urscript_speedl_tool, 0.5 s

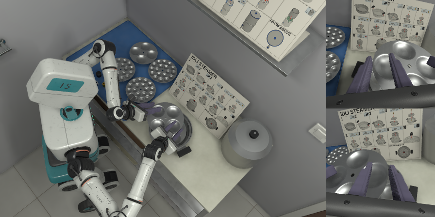R 148 1304 585, 46 54 70, 65 33 -69, 39. L 43 1307 695, 71 54 45, 67 -32 -67, 39. Base. Camera 2394, 5 88 46, 100 -6 0

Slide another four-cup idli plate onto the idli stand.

speedl(in_tool([0.000, 0.000, 0.000, 0.00, 0.00, 0.00]), a=5) # right
rq_move(179) # right
speedl(in_tool([0.000, 0.000, 0.000, 0.00, 0.00, 0.00]), a=5) # left
rq_move(180) # left
set_base([0.000, 0.000, -0.117])
